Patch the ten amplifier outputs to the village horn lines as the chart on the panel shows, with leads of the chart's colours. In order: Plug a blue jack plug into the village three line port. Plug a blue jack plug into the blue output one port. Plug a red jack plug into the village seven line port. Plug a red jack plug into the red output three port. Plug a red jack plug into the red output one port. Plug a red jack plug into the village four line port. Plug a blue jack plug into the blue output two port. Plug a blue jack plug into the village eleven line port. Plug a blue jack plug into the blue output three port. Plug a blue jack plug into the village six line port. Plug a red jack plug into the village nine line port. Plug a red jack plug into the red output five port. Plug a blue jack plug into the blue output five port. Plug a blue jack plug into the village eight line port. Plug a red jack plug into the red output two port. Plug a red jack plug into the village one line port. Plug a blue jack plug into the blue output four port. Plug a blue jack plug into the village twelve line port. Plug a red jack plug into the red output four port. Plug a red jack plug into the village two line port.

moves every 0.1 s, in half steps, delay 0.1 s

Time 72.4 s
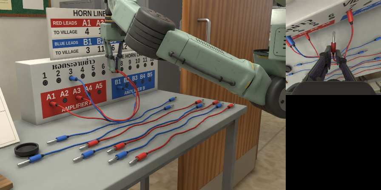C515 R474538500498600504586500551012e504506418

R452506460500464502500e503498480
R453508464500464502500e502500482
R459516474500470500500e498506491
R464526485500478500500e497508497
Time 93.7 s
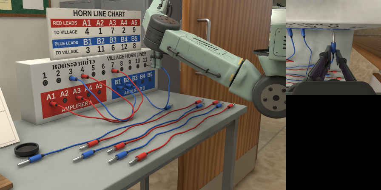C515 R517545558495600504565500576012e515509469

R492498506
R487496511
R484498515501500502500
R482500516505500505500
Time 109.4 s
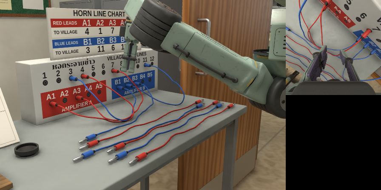C515 R487538500484599500499499600039e507501413

R464506409499460494500e516502436
R464508409499460494500e518504434
R464510409501460496500e519506437
R465516407501458496500e521510437
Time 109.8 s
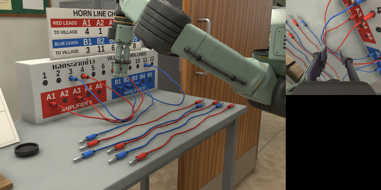C515 R480539482488599497470500595039e510502399

R467520408501460494500e523510440
R466526410501460494500
R466530410501460496500
R466540410503460497500
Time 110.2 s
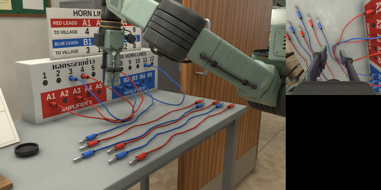C515 R473543463493600495444500583039e515504386

R469544414503462497500e524524444
R475550426503466497500e521522454
R482548446500476498500
R489542469500486500500
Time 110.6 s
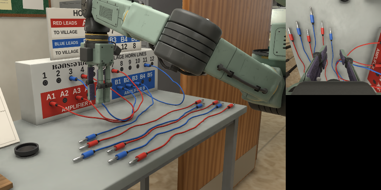C515 R467552445496600496424500565039e520509375

R495530486500494500500
R499514498
hold
hold
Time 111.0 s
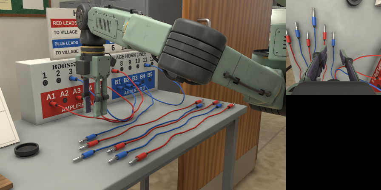C515 R465559441497600496420500560039e521513372

hold
R500526500500500500483
R500550500498500500500
R502566500e496524493
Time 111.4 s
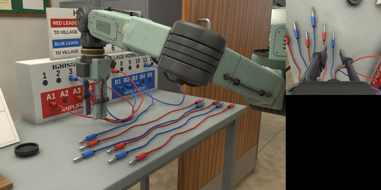C515 R465562441497600496420500560036e521514372

R501562502e496524493
R502554500e495522495
R500544500e498518493
R500526500
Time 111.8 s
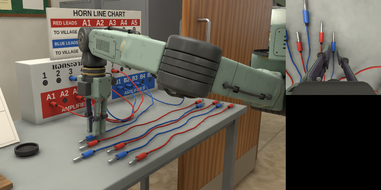C515 R466573441497600495420501560022e519519371

hold
R500500500
R500500500500500500479
hold
hold
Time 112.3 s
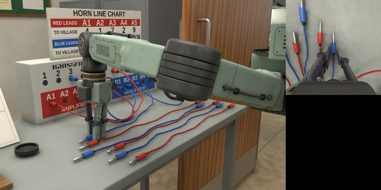C515 R466576441497600495420501560021e519520370

hold
hold
hold
hold
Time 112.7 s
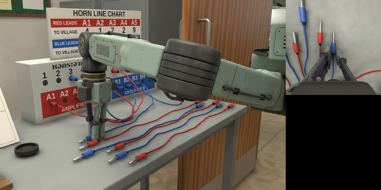C515 R466576441497600495420501560013e519520370

hold
hold
hold
R503476505
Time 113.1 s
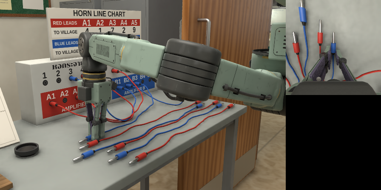C515 R466576441497600495420501560012e519520370

R507448514500504500500
R509418529500516502500
R509408541500528500500e492458533
R508406551500536500500e488458542
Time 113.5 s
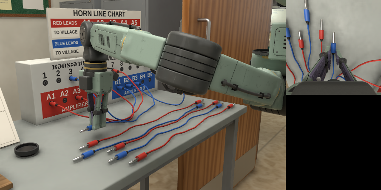C515 R467567444497600496422500563012e519516372

R509416556500538500500e485466546
R511426558500540500500e482474547
R511438558500540500500e482478547
R511452558500540500500e481484545
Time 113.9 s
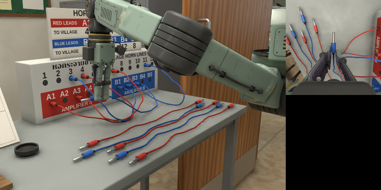C515 R469549455495600497442500581012e516509381

R511462556500540500500e481488545
R511472556500540500500
R511480556500540500500
R511488558500540500500
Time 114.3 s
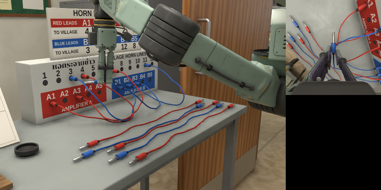C515 R470541465495600498464500593012e512506390

R509492558500540500500
R509496558500540502500
R511496558501540502500e486500542
R511496556502540500500e488500540
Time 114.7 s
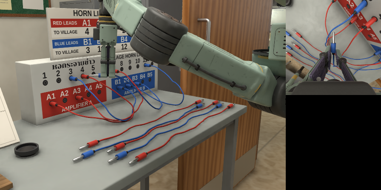C515 R473539478494600499495501600012e508507400

R511496556502540500500e487502544
R511500556500540500500e487506546
R511500558500540500500e486508548
R511500558500540500500e489506547
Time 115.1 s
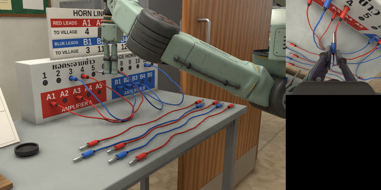C515 R475538490494600501524500597012e505508409

R509502556501538502500e491506545
R511504556501540502500e491508545
R510508552502536500500e492510543
R505516548500532500500e493512539
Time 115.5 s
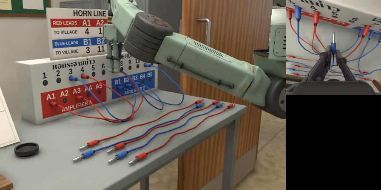C515 R477539502494600503550501587012e503509418

R498526541500524500500e494512532
R493528527e493516521
R492522515502504500500e494514509
R495514505
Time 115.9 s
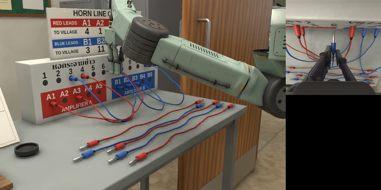C515 R477543510495600503564500577012e501512425

hold
hold
hold
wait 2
R500498498
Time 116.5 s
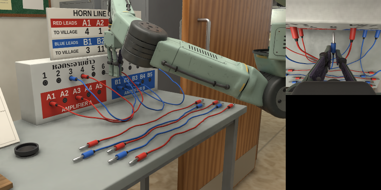C515 R476545511495600504564500577012e501513425

hold
hold
hold
R492500508498502500500
R484500515499502498500
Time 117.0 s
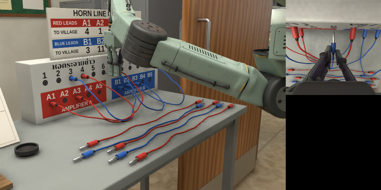C515 R476544511495600504564500577012e501513425

R481500518500500500500
R482500516503500505500
R481500520506500508500
R478500522506500508500
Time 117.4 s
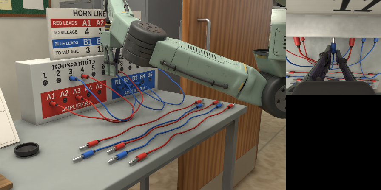C515 R472544514494600504565500576012e501513429

R474498524
R473500526505502505500
R478500522
hold
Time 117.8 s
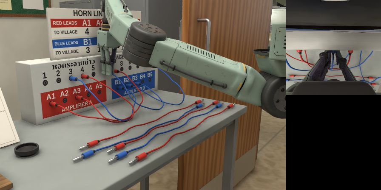C515 R469544517493600506565500576012e501514433

hold
R497500505e503492488
R501500502505500505510
R502500500
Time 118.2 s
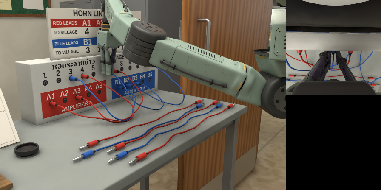C515 R469544517492600506565501576012e501513433

hold
hold
R502498499
R512480493500502500500
